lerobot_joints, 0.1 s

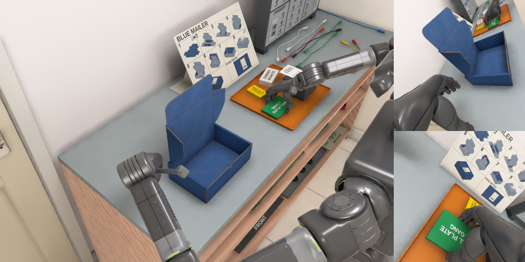R joints 103 74 -117 117 49 -50 64, 469 -340 20, 0 0 -100, 100 -5 0, 75, tips 16 2 125, 21 92 126, 4 92 125, -13 92 122, -28 89 109. L joints 60 60 -36 92 94 -77 -30, 513 317 144, 4 -6 -100, -60 80 -7, 85, tips 15 4 125, 21 -97 126, 4 -97 125, -13 -97 122, -27 -96 107. Torso joints 249. Base. Camera 28 738 952, 45 -56 -69, -78 -63 0
{"right_j1.pos": 102.6, "right_j2.pos": 73.7, "right_j3.pos": -117.0, "right_j4.pos": 116.6, "right_j5.pos": 48.7, "right_j6.pos": -49.9, "right_j7.pos": 64.0, "right_grip.pos": 78, "right_thumb_x.pos": 15.9, "right_thumb_y.pos": 2.5, "right_thumb_z.pos": 124.6, "right_index_x.pos": 20.8, "right_index_y.pos": 92.0, "right_index_z.pos": 125.8, "right_middle_x.pos": 3.9, "right_middle_y.pos": 92.1, "right_middle_z.pos": 125.4, "right_ring_x.pos": -12.8, "right_ring_y.pos": 91.8, "right_ring_z.pos": 121.8, "right_little_x.pos": -27.6, "right_little_y.pos": 88.9, "right_little_z.pos": 109.3, "left_j1.pos": 59.9, "left_j2.pos": 60.4, "left_j3.pos": -36.2, "left_j4.pos": 92.5, "left_j5.pos": 94.3, "left_j6.pos": -77.1, "left_j7.pos": -30.1, "left_grip.pos": 89, "left_thumb_x.pos": 15.3, "left_thumb_y.pos": 3.6, "left_thumb_z.pos": 124.5, "left_index_x.pos": 21.0, "left_index_y.pos": -96.5, "left_index_z.pos": 125.5, "left_middle_x.pos": 3.8, "left_middle_y.pos": -96.6, "left_middle_z.pos": 125.2, "left_ring_x.pos": -12.7, "left_ring_y.pos": -97.0, "left_ring_z.pos": 121.8, "left_little_x.pos": -27.5, "left_little_y.pos": -96.1, "left_little_z.pos": 106.5, "t1.pos": 248.6, "forward.pos": 0.0, "left.pos": 0.0, "turn_left.pos": 0.0}

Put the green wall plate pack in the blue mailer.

{"right_j1.pos": 103.5, "right_j2.pos": 74.1, "right_j3.pos": -116.5, "right_j4.pos": 116.9, "right_j5.pos": 50.0, "right_j6.pos": -50.7, "right_j7.pos": 62.9, "right_grip.pos": 62, "right_thumb_x.pos": 16.0, "right_thumb_y.pos": 14.8, "right_thumb_z.pos": 125.0, "right_index_x.pos": 20.8, "right_index_y.pos": 85.8, "right_index_z.pos": 126.4, "right_middle_x.pos": 3.9, "right_middle_y.pos": 88.7, "right_middle_z.pos": 125.3, "right_ring_x.pos": -12.7, "right_ring_y.pos": 90.4, "right_ring_z.pos": 121.9, "right_little_x.pos": -27.5, "right_little_y.pos": 88.4, "right_little_z.pos": 109.6, "left_j1.pos": 59.9, "left_j2.pos": 60.4, "left_j3.pos": -36.2, "left_j4.pos": 92.5, "left_j5.pos": 94.3, "left_j6.pos": -77.1, "left_j7.pos": -30.1, "left_grip.pos": 89, "left_thumb_x.pos": 15.1, "left_thumb_y.pos": 4.0, "left_thumb_z.pos": 124.5, "left_index_x.pos": 20.7, "left_index_y.pos": -97.4, "left_index_z.pos": 125.5, "left_middle_x.pos": 3.8, "left_middle_y.pos": -96.8, "left_middle_z.pos": 125.2, "left_ring_x.pos": -12.7, "left_ring_y.pos": -97.2, "left_ring_z.pos": 121.8, "left_little_x.pos": -27.7, "left_little_y.pos": -97.8, "left_little_z.pos": 106.7, "t1.pos": 248.6, "forward.pos": 0.0, "left.pos": 0.0, "turn_left.pos": 0.0}
